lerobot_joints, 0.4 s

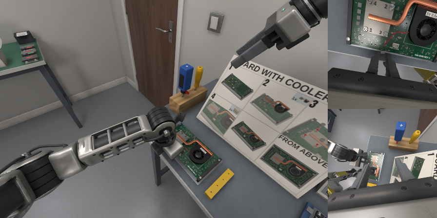R joints 82 75 -53 114 -74 83 -9, 427 -262 347, 37 44 -82, 77 -64 0, 62. L joints 49 5 -75 93 -133 91 16, 366 -77 24, 8 -15 -99, -89 -46 0, 17. Torso joints 482. Base. Head -10 45. Camera 120 -14 506, 70 -12 -71, -17 -98 0
{"right_j1.pos": 82.0, "right_j2.pos": 74.7, "right_j3.pos": -53.4, "right_j4.pos": 113.6, "right_j5.pos": -74.1, "right_j6.pos": 82.6, "right_j7.pos": -8.5, "right_grip.pos": 56, "left_j1.pos": 49.4, "left_j2.pos": 5.3, "left_j3.pos": -75.4, "left_j4.pos": 93.0, "left_j5.pos": -133.0, "left_j6.pos": 90.5, "left_j7.pos": 15.8, "left_grip.pos": 15, "t1.pos": 482.5, "forward.pos": 0.0, "left.pos": 0.0, "turn_left.pos": 0.0, "pan.pos": -10.0, "tilt.pos": 45.0}

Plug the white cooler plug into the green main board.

{"right_j1.pos": 82.0, "right_j2.pos": 74.7, "right_j3.pos": -53.4, "right_j4.pos": 113.5, "right_j5.pos": -74.1, "right_j6.pos": 82.6, "right_j7.pos": -8.6, "right_grip.pos": 56, "left_j1.pos": 48.9, "left_j2.pos": 5.1, "left_j3.pos": -75.9, "left_j4.pos": 91.8, "left_j5.pos": -133.7, "left_j6.pos": 89.1, "left_j7.pos": 15.4, "left_grip.pos": 15, "t1.pos": 482.4, "forward.pos": -0.1, "left.pos": 0.0, "turn_left.pos": 0.0, "pan.pos": -10.1, "tilt.pos": 45.0}
